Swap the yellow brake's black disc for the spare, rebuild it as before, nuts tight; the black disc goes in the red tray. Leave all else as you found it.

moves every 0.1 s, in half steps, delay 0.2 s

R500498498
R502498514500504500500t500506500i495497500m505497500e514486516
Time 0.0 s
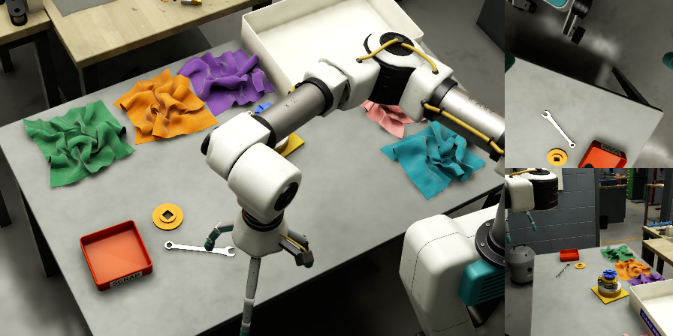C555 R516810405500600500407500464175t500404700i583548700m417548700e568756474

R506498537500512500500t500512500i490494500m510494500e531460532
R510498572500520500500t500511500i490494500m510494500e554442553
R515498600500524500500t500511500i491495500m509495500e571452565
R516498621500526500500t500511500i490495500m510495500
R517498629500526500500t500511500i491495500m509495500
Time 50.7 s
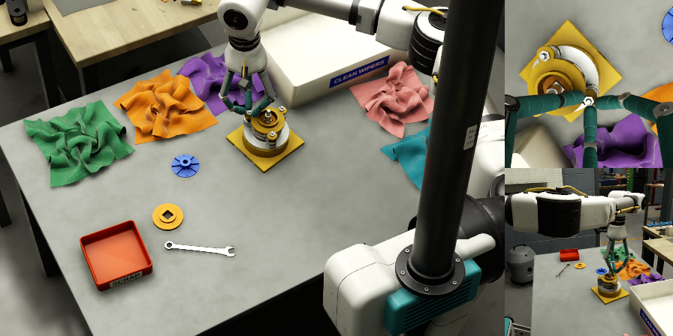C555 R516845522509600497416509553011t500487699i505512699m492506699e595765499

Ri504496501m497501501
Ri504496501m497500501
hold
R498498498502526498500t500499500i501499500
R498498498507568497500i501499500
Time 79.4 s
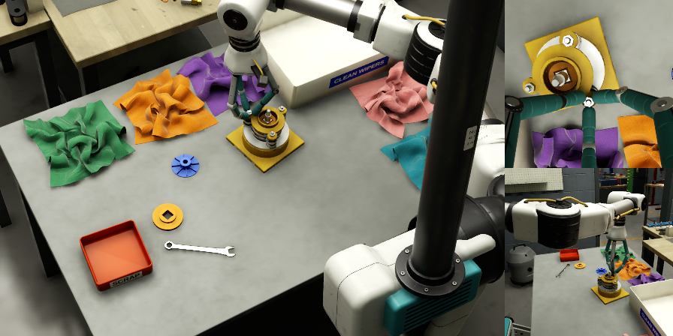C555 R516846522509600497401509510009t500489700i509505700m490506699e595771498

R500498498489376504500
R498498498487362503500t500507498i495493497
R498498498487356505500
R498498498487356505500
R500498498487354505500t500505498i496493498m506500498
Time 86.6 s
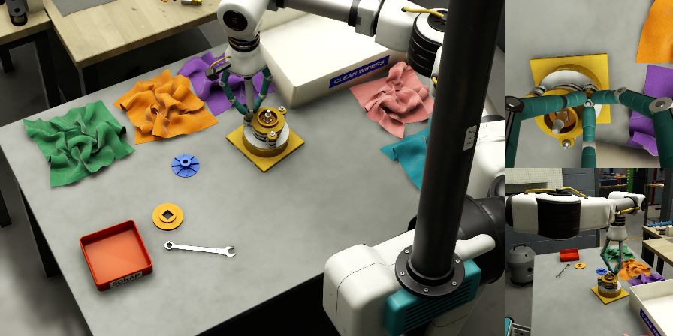C555 R516846522509600497487504599007t500491700i508505699m491505699e595766499

R500494498498462502500
R500494498496460501500t500508498i493495497m509496497
R500494498496458501500t500506498i494494497m507497498
R500494498496458501500t500507498i493493497m509497498
R500494498496458501500t500508497i492492496m510496496
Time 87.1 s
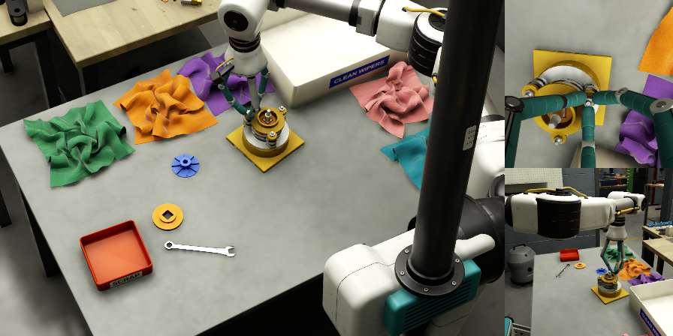C555 R516846522509600497468505594007t500491700i508506700m491504700e595766499

R500494498498464500500t500509497m512496496
Ri492492496m512497496
Ri492491496
R498498498500496500500i492491496m511499496
Ri493496497m507497497
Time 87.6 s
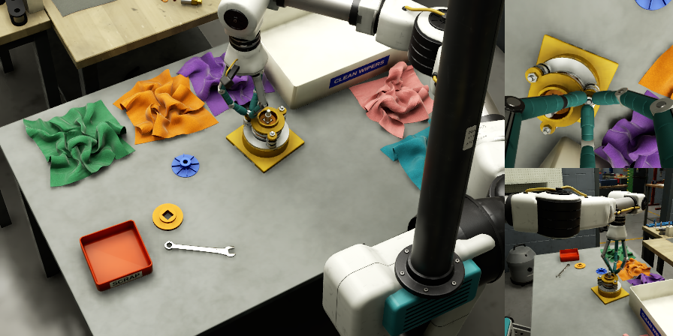C555 R516845522509600497444507583006t500491700i508506700m491503700e595765499

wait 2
R498500498t500502499i496497498m504498498
R498496498t500496500i502500500m498502500
R498494498t500492501i505503501m494504501
R498490498t500492501i506503501m493504501
hold
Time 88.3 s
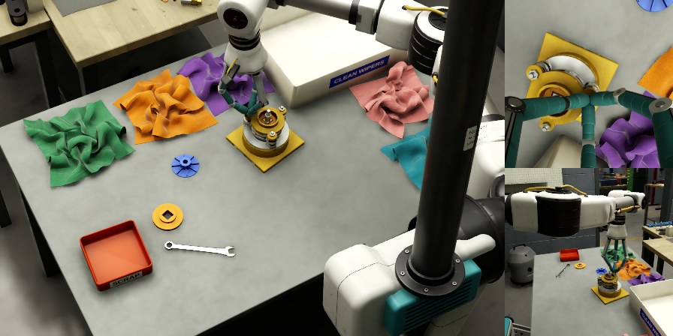C555 R516845522509600497442508581001t500494698i506504698m494503698e595765499

Rm499501500
hold
hold
R501498496504544499500
R501498496509588498500e498498500
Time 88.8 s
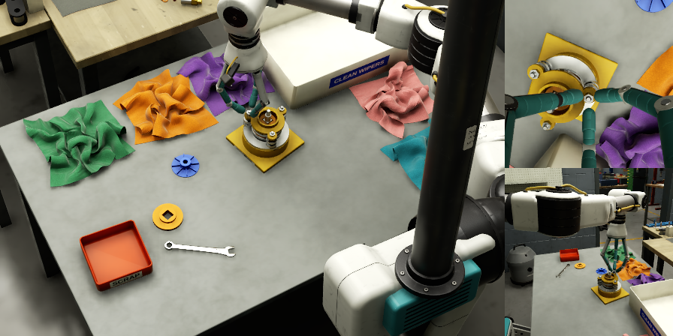C555 R516844522509600497443508581015t500486699i512507699m488507699e595765499

R500498498511622496500
R500496498513634497500
R498496498513636497500
R500498498513638497500
R500498498513638497500
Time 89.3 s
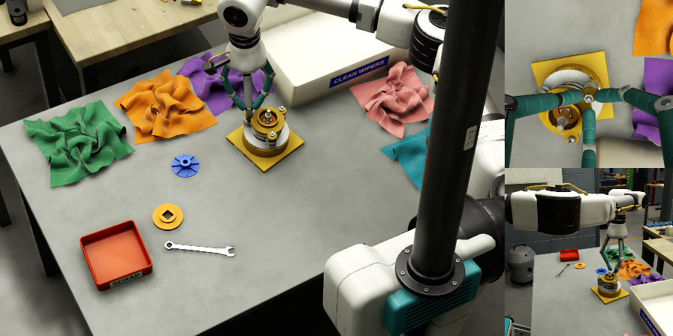C555 R516844522509600497506502600015t500486699i512507699m488507699e595764499

R500498498513638495500
R499498496513638495500
R499498496513638495500
R498498498513638497500
R500498498513638497500
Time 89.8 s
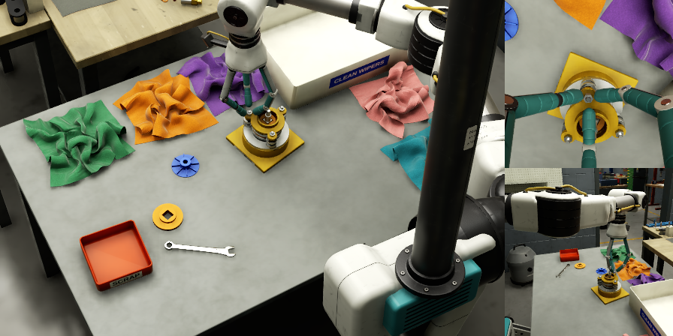C555 R516844522509600497586493550015t500486699i512507699m488507699e595765499

R500498498513640497500
R500498498513640495500
R498498498513638495500
R498496498513638495500
R498496498513638495500
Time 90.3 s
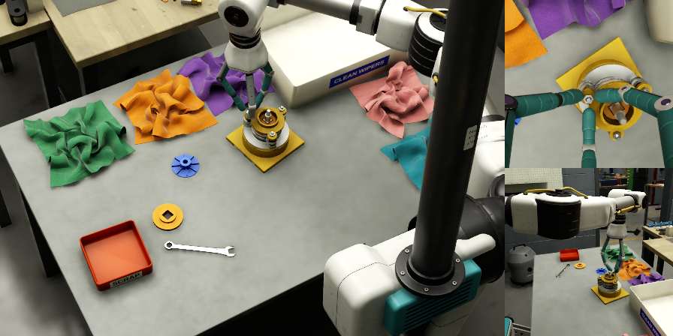C555 R516844522509600497588491454015t500486699i512507699m488507699e595766499

R500496498513638495500
R498498498513638495500
R498498498513638497500
R499498496515638497500
R501498496513638495500
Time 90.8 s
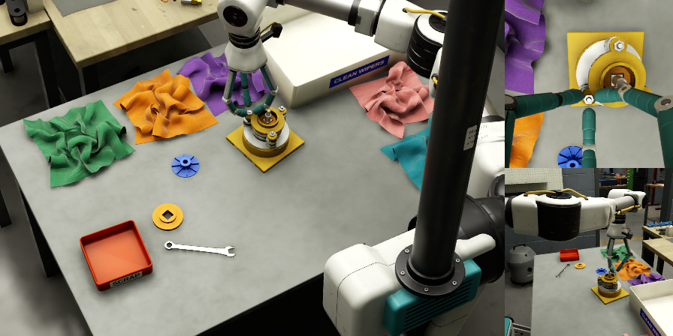C555 R516844522509600497510496401015t500486699i512507699m488507699e595767499

R500498498513640495500
R498498498513640497500
R500498498513638497500
R500496498513630497500
R500496498509594496500
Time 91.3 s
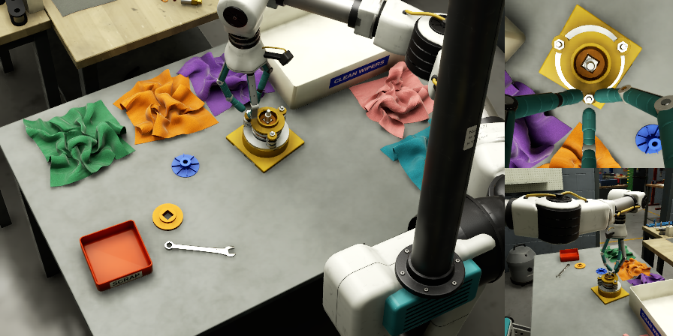C555 R516844522509600497422505437015t500486699i512507699m488507699e595769498

R498498498505552497500
hold
hold
R500496498500502500500
hold
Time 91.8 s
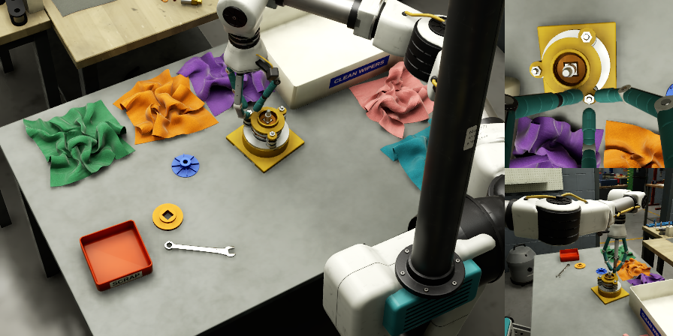C555 R516844522510600497402509483015t500486699i512507699m488507699e595770498

hold
R499506496
R499514496502502500500t500502500i498499500m502499500
R499516496t500504500i496498500m504498500
Rt500504500m504498500
Rt500500501i496498500m504498500
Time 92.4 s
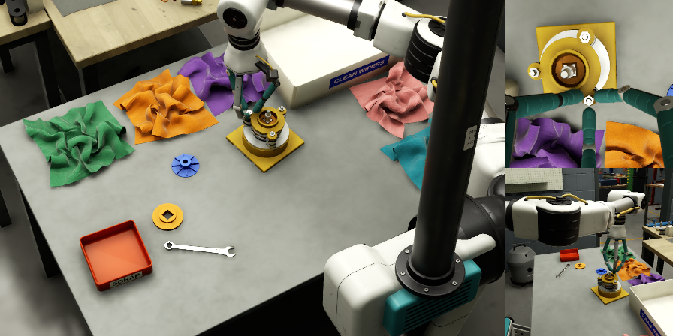C555 R516845522509600497402509484013t500487699i511506699m489507699e595770498

R500500498500492500500t500502499i497498499m503498499
R500500498496456501500t500507497i492495496m508495496
R500500498491414502500
R500498498489382504500i493495497m507495497
R500498498487368503500
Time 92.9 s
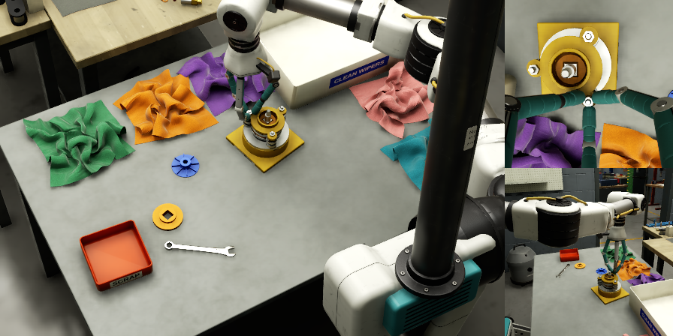C555 R516846522509600497404508472008t500489699i509505699m491505699e595771498

R500498498487364503500m508497497
R500498498487362503500m510499497
R498498498487362503500i496492498m511501497
R499498496487362503500t500504499i497490498m511504498
R501498496487362503500t500504499i497488497m512505497
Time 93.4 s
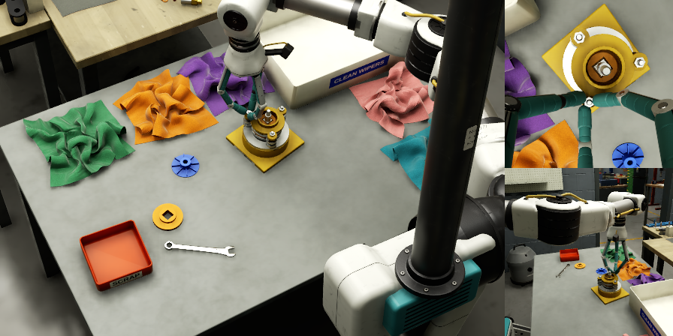C555 R516846522509600497466500406008t500490698i506508699m489501699e595769498

R502498498489360504500t500505499m508500498
R502498500489360506500t500506498i499489498m505497498
R500498500487360505500m504496499
R500498500487362503500
R500498502489362504500t500507498m504496498
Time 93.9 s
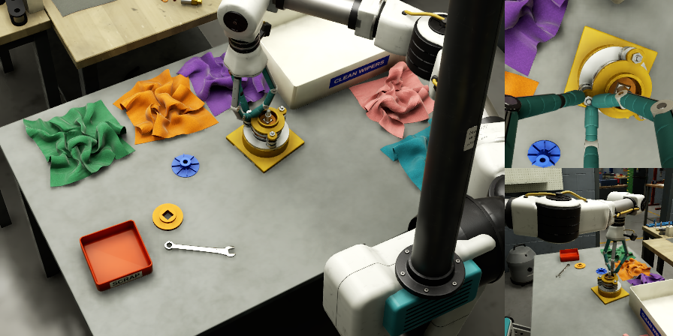C555 R516846522509600497560492420007t500489699i505507698m494506698e595768499

R500498502489362504500
R500498502487360505500m506498498
R498498502487360505500t499505499m507500498
R498498502487362505500
R498498502489362506500t499507498m509501498
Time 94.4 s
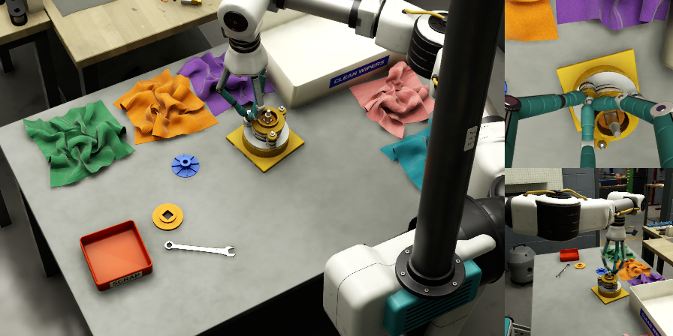C555 R516846522509600497599491507006t500489699i502509698m492503698e595767499

R496498501489362506500m510502497
R496500501489360506500
R496500501489360504500
R496500501489360506500
R494500501487362505500
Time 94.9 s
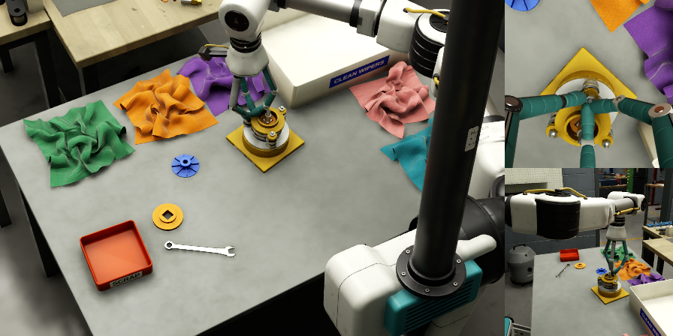C555 R517846522509600497549498587003t500490699i498507696m494502698e595766499

R492500498487362505500
R492498498487360505500t499506498i508491502m506499499
R491498496487360505500i505494501
R491498494487368503500m507500498
R491498492491404502500i503494501m508501498
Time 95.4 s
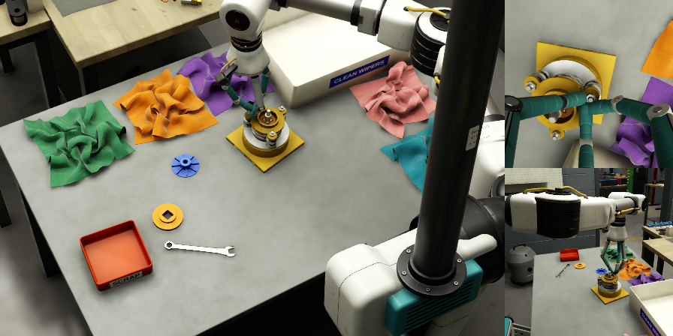C555 R517846523509600497454507588003t500491699i497506696m493499698e595766499

R493496492t500506498
hold
R495496493
R495496493
R495494493
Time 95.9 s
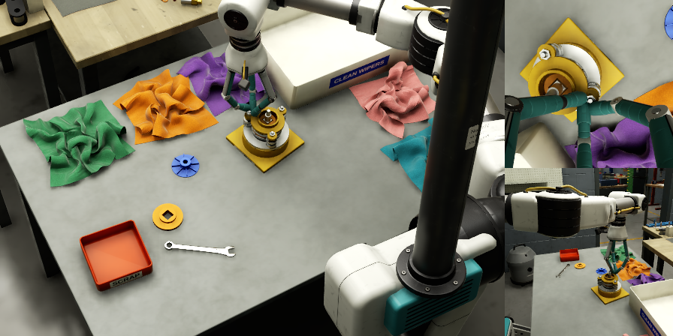C555 R517846523510600498416509553003t500491699i495507696m494497697e595765499

hold
R495494493t500507498
Ri503492500
Rm507502499
hold
hold
